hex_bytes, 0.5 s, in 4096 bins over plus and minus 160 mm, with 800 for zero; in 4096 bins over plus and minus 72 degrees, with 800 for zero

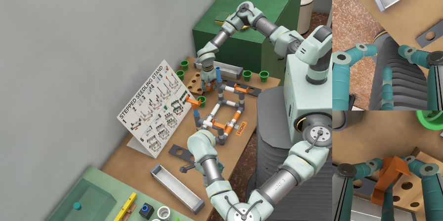R -9 1287 1224, 0 100 0, -84 0 55, 24, tips 0 -18 147, 18 10 146, -19 11 146. L -55 1128 599, 2 100 0, -72 2 69, 40, tips 0 28 146, 24 -14 147, -24 -14 147. Base. Camera 1329, -15 75 64, 98 20 0

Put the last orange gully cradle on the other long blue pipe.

7AD7942738037F888FEF1800800800800800800800800800800800800800800800B88800800800800800800800800800800800800
